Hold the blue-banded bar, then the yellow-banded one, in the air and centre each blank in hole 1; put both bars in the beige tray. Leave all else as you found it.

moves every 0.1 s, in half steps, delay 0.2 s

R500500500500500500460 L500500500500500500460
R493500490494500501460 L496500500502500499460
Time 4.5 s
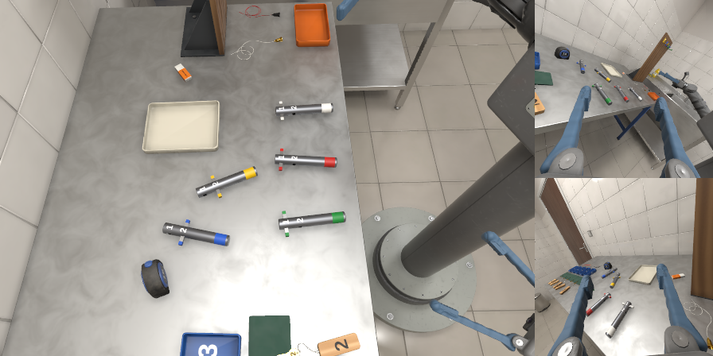C564 R524639428423507436437511577124e652662459 L574652284427509568561462570124e690692255

R483500477481500502460 L489498501504500498460
R466502456465502505500 L479496499508500498500
R452502436451502508460 L471492498513500499460
R442504423441504506460 L459492497518500496460
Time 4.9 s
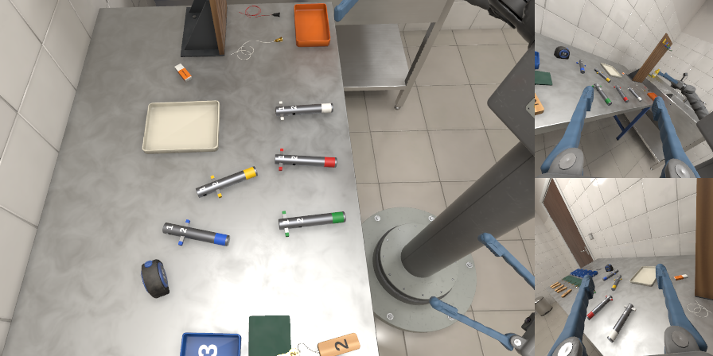C564 R522639426423503436437515576111e651663459 L573652284427509568560461570103e689692255

R439504416435504504460 L448492498522500494460
R436506415434506500460 L441492497523500493460
R438508414432508497460 L437492498524500491460
R437510413433508489500 L435494498524500491460
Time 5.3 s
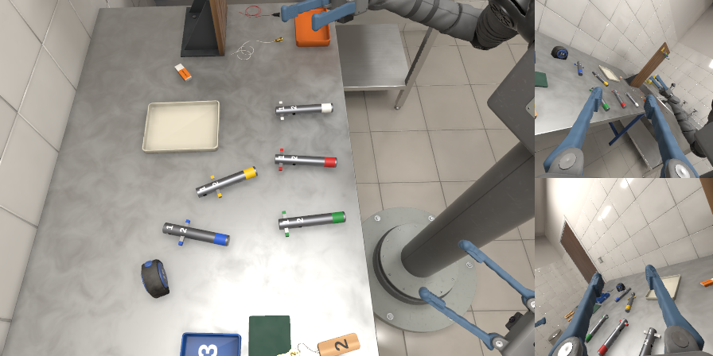C564 R513640414422479441438538569084e643678448 L566650284428504569560453565080e682694255

R436514411434508482460 L435496498525500488477e433512518
R434518407436506477500 L435498498525500488500
R433522405439506473500 L435500498524500486500
R436524406444506471500e428490554 L437502498523500487500
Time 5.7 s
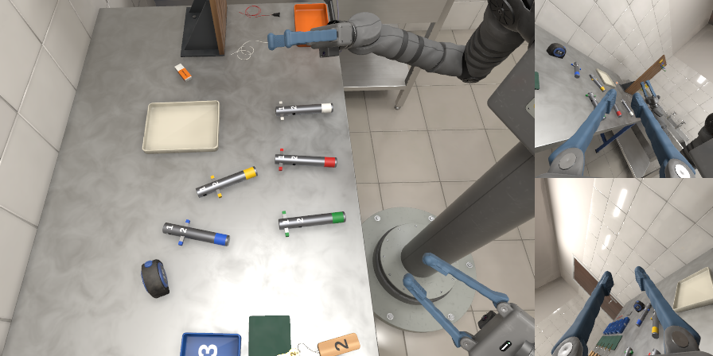C564 R502641399418463456443565551044e635691431 L556649284428498569557441557023e671696257

R440526409453504467500e404468601 L442504499520500486500
R445532411461502463500e382458606 L445506500520500486500
R442544404472498455500 L444508498520500486500
R437554395486496451500 L439510498521500484500
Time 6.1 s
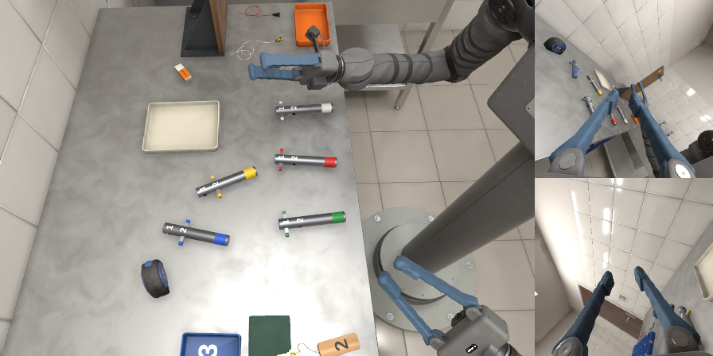C564 R491644384412463470455585527042e624692432 L545650283428494569552429548022e661697259

R435556389501492451500 L437512497521500484500
R438558388515488451500 L437514497522502481500
R443558388528486451500 L437516497522502481500
R447558392538484454500 L437518497519500480500e449494513
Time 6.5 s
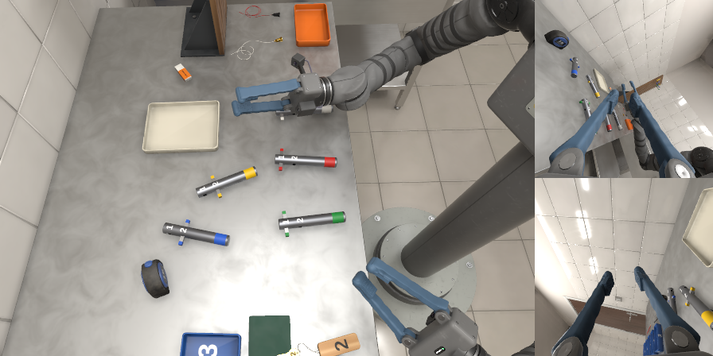C564 R480652366406484471478596518042e600687443 L535651283428492569545420539022e653697261

R452558397548482457500 L439520498519500480500
R455558404555480461500 L439520498519500480500
R460556410558482464500 L439524498518500478500
R464554415560484467500 L439524498518500478500
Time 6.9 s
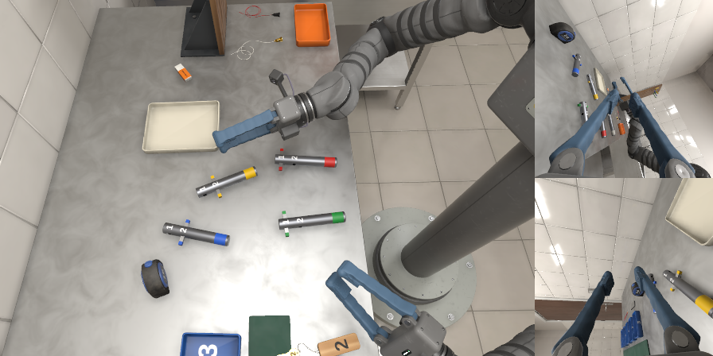C564 R471662348408515463500593537042e574678442 L525654283428492569536411528022e644696263

R470554421563484468500 L439528498518500478500
R473552424563486470500 L441528497518502478500
R476550430563488470500 L441530497518502476500
R478550431562490473500 L444532498518500476500
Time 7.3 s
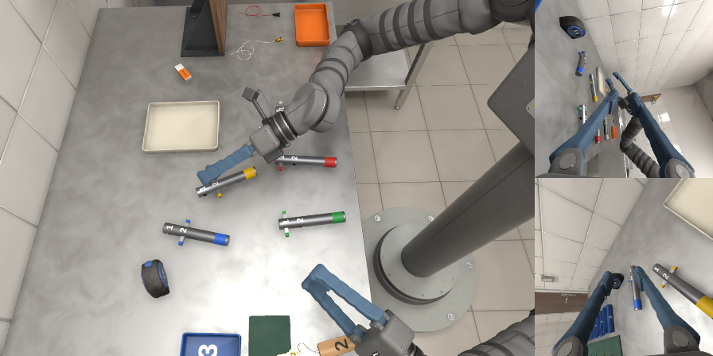C564 R465671334417544466511573567042e554670430 L514659283428494569525405517022e636694264

R481548436562492473500 L444532498516500477500
R484546441564496472500 L446532499516500477500e457482507
R486544447563500470500 L452530496512500479500
R490540451560502472500 L459526497511500481500
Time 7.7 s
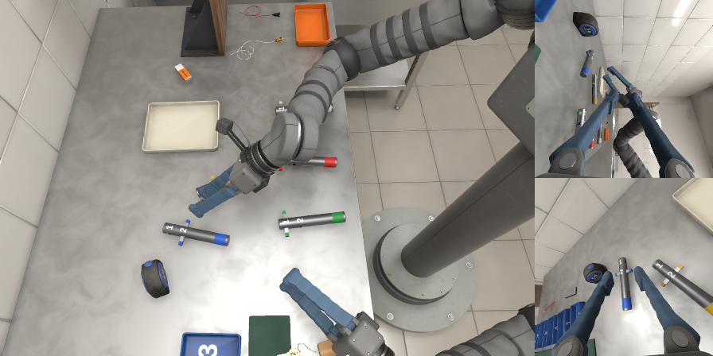C564 R461680323427566482516543589042e541665410 L505664282428496569512401507022e628691264

R493534461552502478500 L471520498508500485500
R495524471541502483500 L478514501506500489500
R497514484 L488508499
R498506492511500495500
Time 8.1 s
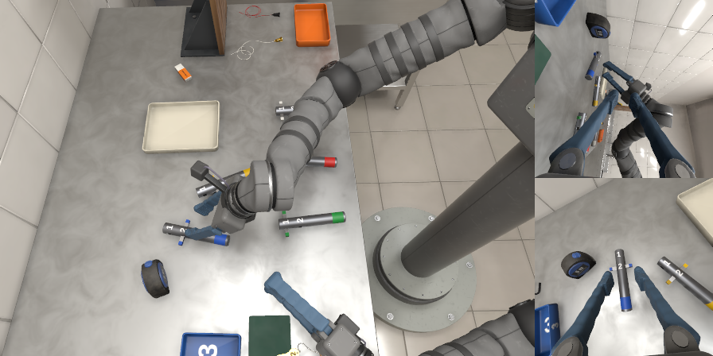C564 R459686315439579506521508597042e536658385 L498668282428499569502400501022e622688264

R499502498504500498500
L500500500
hold
hold
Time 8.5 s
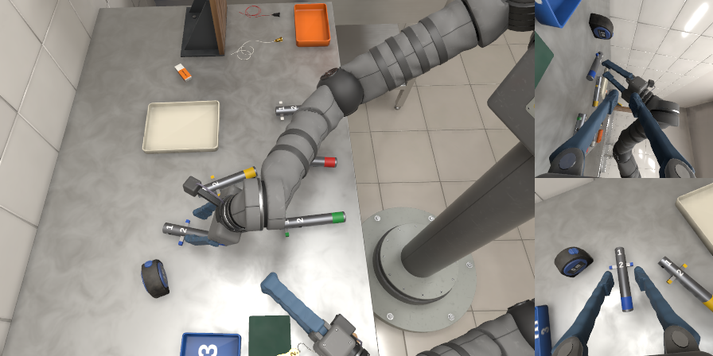C564 R458688313441580513521500598042e535655377 L497669282428500569500400500022e621687264

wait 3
R490518498
R483534497
R483550497
R488550499499498503500
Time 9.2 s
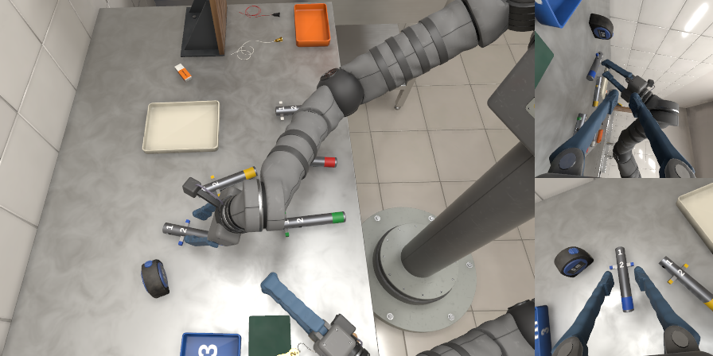C564 R458689313441580513521500598042e535655377 L497668282428500569500400500022e621687264

R496540500
R498528501
R500514500500500500500
hold
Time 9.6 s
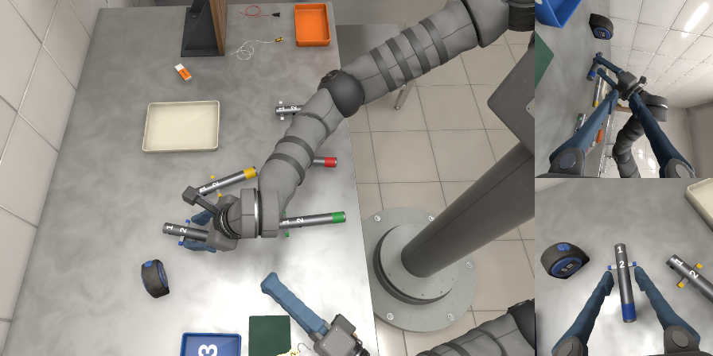C564 R456696313441580512521500598042e536656377 L497669282428500569500400500022e621687264

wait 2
R500500500500500500460
R500500500500500500460
R500500500500500500460
hold
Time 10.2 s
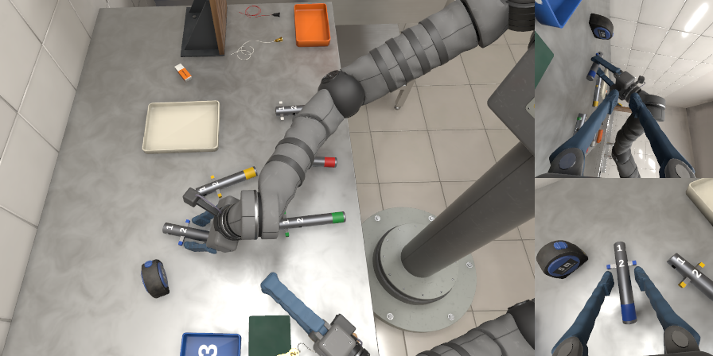C564 R456698313441580512521500598042e536656377 L497669282428500569500400500022e621687264

R500500500500500500465
hold
R500496500
R500480500
R502458499
R508426498500496500500
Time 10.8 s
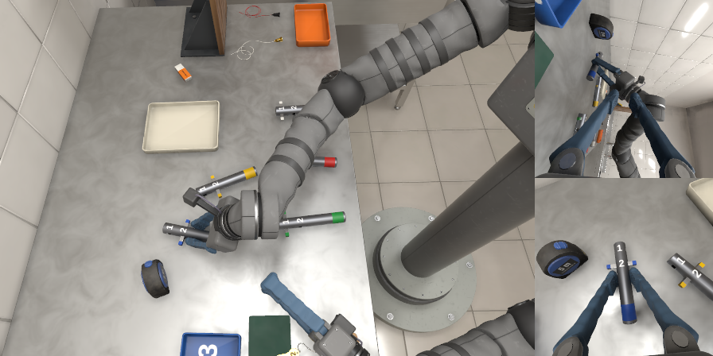C564 R456698313441580512521500598024e536656377 L497669282428500569500400500022e621687264

R520406500500490500500 L499500503
R543402502500478500500 L488500512
R565412502500466500500 L476500524
R581428504500460500500 L455500541
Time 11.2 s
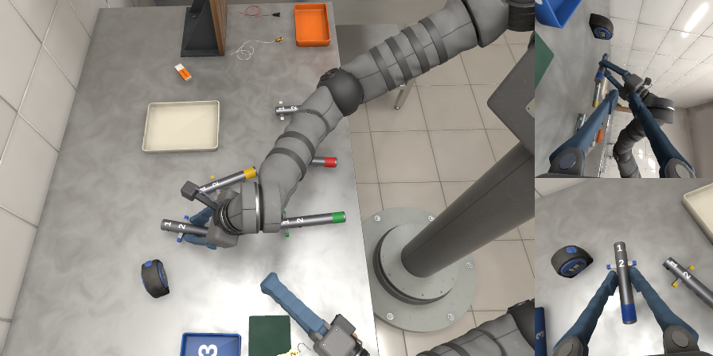C564 R457689313441580511519500598024e535655377 L497669282428500569500400500022e621687264

R588442505502456499500 L441500554
R590450504502456499500 L431498565e444474542
R587454506502456499500 L430500568
R577462504500462500500 L439498559
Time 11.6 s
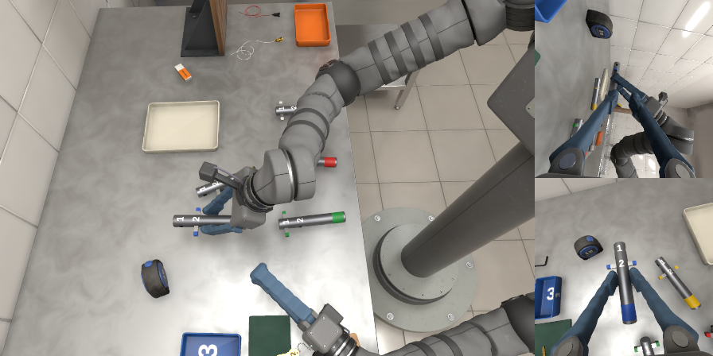C564 R469676313440580498498501600024e535658386 L491669288428500569500400500022e616685266

R561468502500470500500 L452500544
R538480502 L473500526
R519488502502492499500
hold
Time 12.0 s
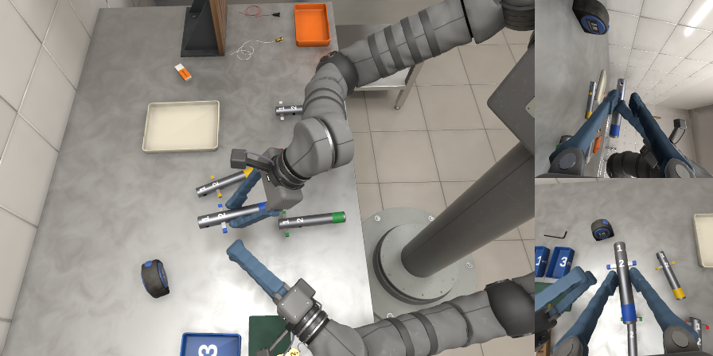C564 R482670314441579485475500597024e536660394 L481668298428500570500400500022e608680272

hold
hold
L500500500
hold
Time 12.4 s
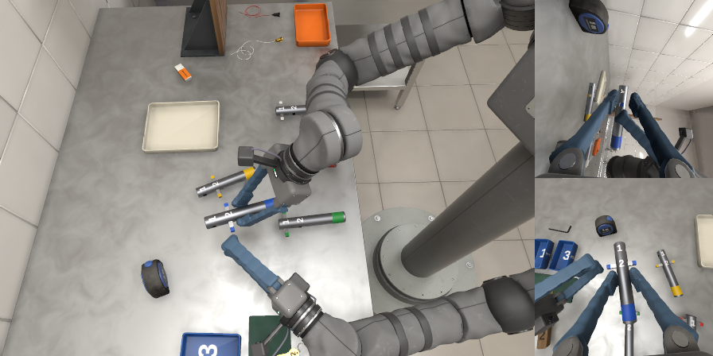C564 R484669314442580483472500596024e536660395 L479669299428500569500400500022e607680273

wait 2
L497500512
L496500524
L492500535
L491500533
L492498526
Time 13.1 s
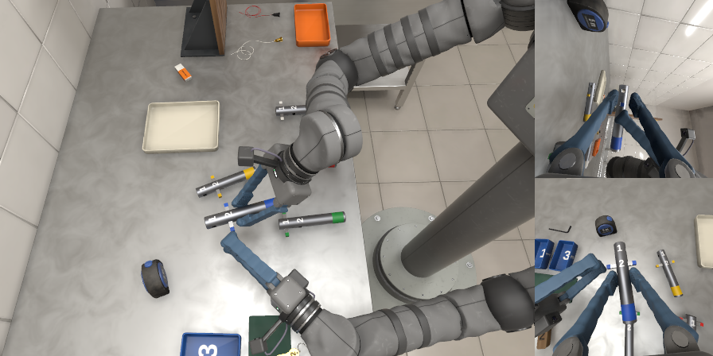C564 R484669314442580483472500596024e536660395 L479669302428500569500400500022e606679274

L495500518
hold
hold
hold
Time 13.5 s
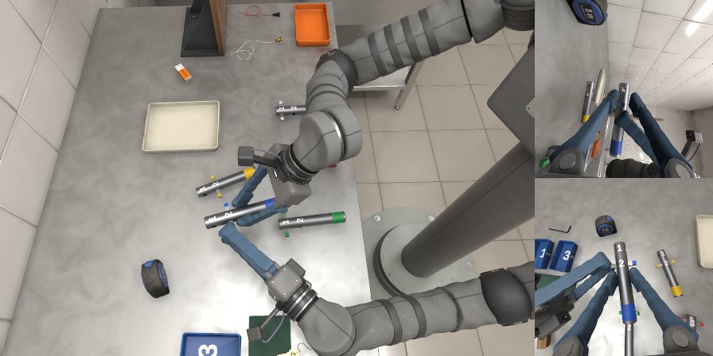C564 R484669314442580483472500596024e536660395 L477668306428500569500400500022e606679277

hold
hold
L500498500502500499478
hold
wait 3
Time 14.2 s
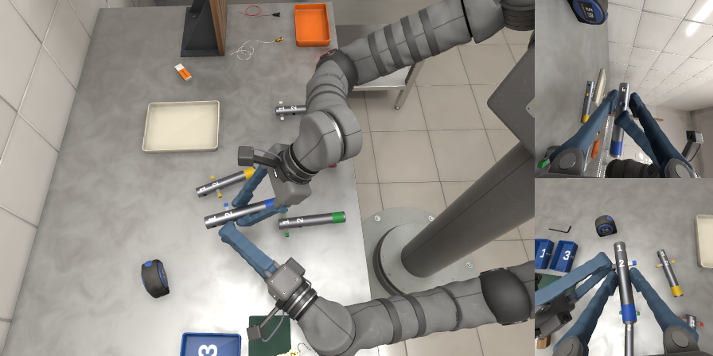C564 R484669314442580483472500596024e536660395 L477669306428500569499400500013e606679277

hold
L502500495
L506500484
L510500469
L514500454
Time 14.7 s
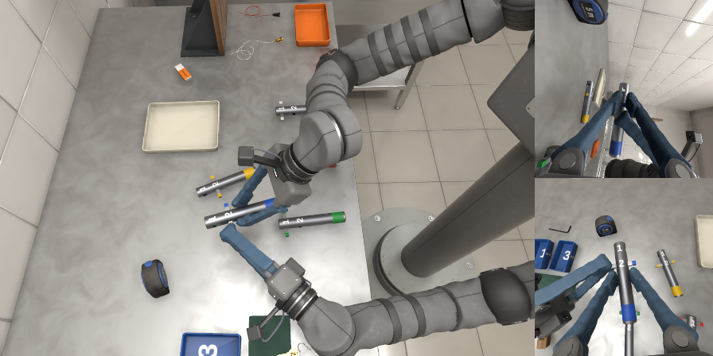C564 R484669314442580483472500596024e536660395 L477669306428500569499400499007e606679277

L516500450e509504478
L514500454
L512500465
L507500477
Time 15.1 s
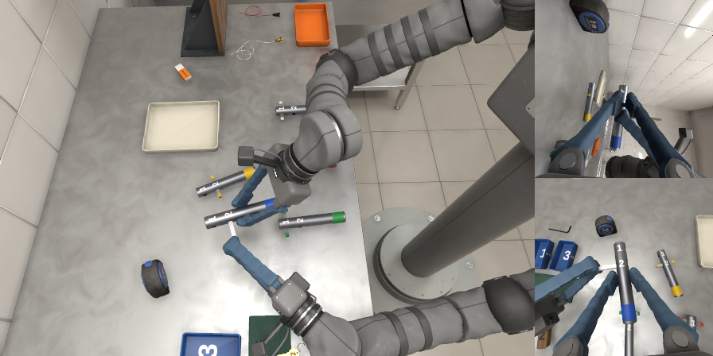C564 R484669314442580483472500596024e536660395 L479669298428500569499400499007e607680273

L497500484
L482500486
L469500486
L459500488
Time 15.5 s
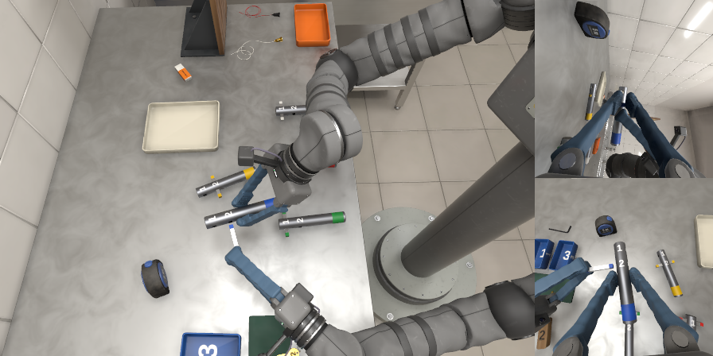C564 R484669314442580483472500596024e536660395 L480669294428500569500400499007e607680271

L461498492
L472500498498498501500
L486498502
L494500507
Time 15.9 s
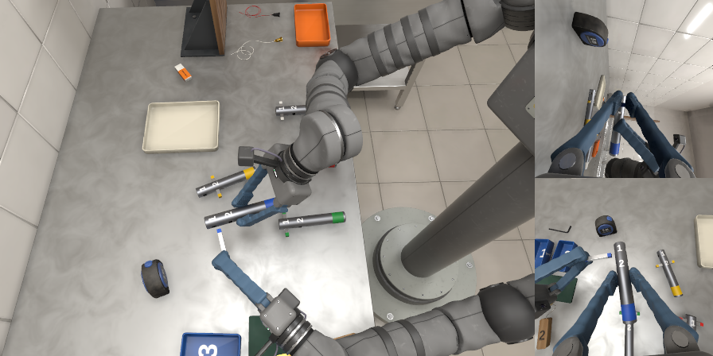C564 R484669314442580483472500596024e536660395 L474669293428500569500400499007e602675269

L497500508
L497500508
L497500508
L498500510
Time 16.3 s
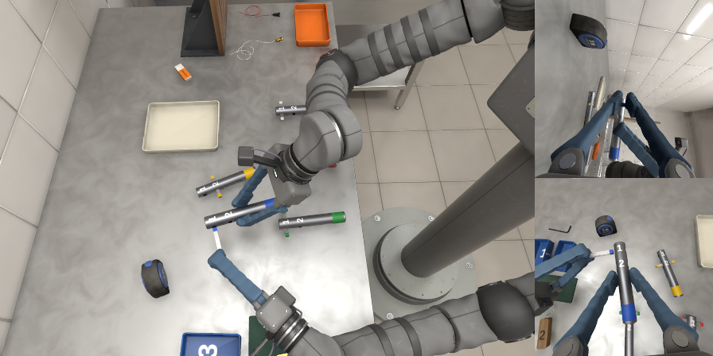C564 R484669314442580483472500596024e536660395 L473669293427500569500400500007e601673270

L497500508
hold
hold
hold
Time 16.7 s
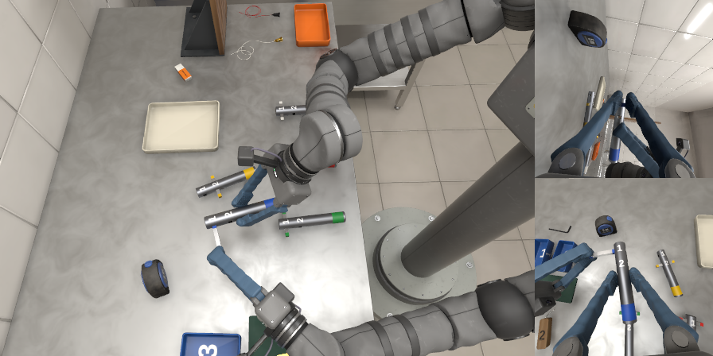C564 R484669314442580483472500596024e536660395 L472669295427500569500400500007e600673271

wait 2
L498500510
L496500520
L492500530
L488498536
L489498538
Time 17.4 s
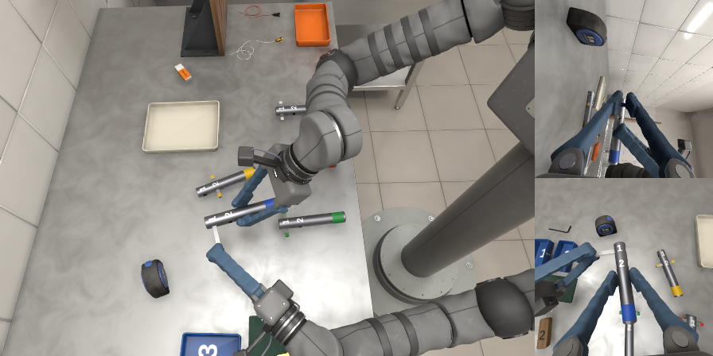C564 R484669314442580483472500596024e536660395 L472669297427500569500400500007e600673271

L490498536
L494500525
L496500515
L497500508
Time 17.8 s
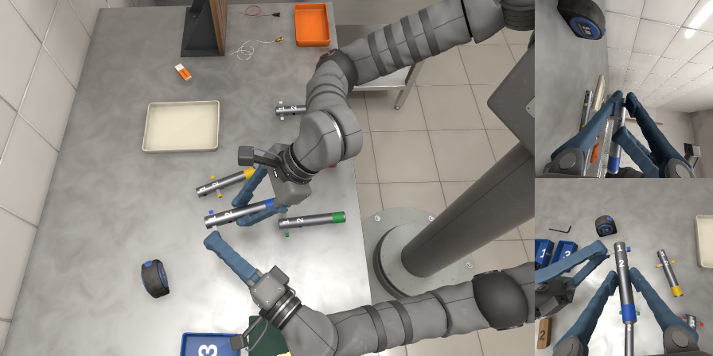C564 R484669314442580483472500596024e536660395 L470668303427500569500400500007e599673274

hold
hold
hold
hold
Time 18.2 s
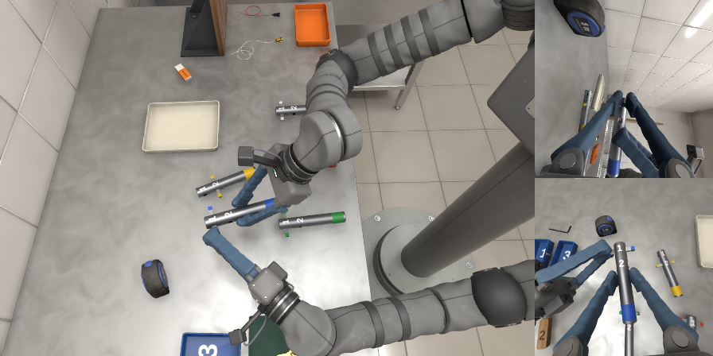C564 R484669314442580483472500596024e536660395 L469669304427500569500400500007e599672276

hold
hold
L500500500500500500515
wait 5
L505500491
L510500473
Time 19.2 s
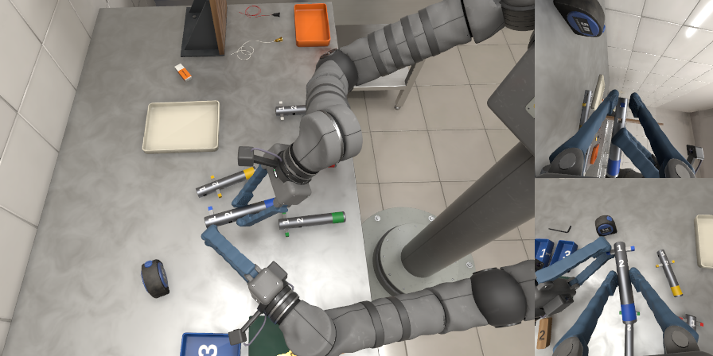C564 R484669314442580483472500596024e536660395 L469669304427500569500400500022e599672276

R494498511 L524500453e518516483
R481502531500502500500 L544500439500496500500
R465506558498504501500 L570500447500492500500
R451508583498508501500 L597500466500488500500
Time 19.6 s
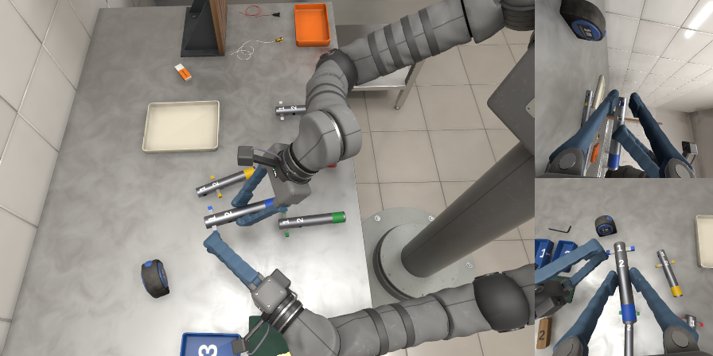C564 R484669315442580483472500596024e536660395 L471668299427500569500400500022e600673274

R442510602500510500500e509498580 L612500489500484500500
R437512611500510500500 L621498503501484502500
R436512612501510502500 L613498505501484502500
R434512613501512502500 L595498504501488502500e594550540
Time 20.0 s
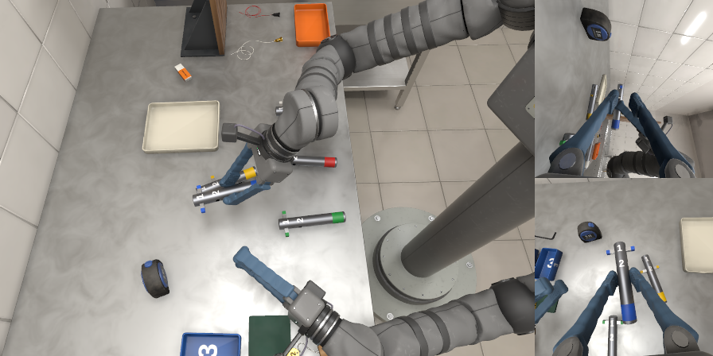C564 R477671326442580485475500597024e537659406 L484669294423501564499400500022e614685274

R434512613501512502500 L566498504501492502500
R435512615500512500500
R436512612501510502500e518488567
R436512612501510502500 L503498501
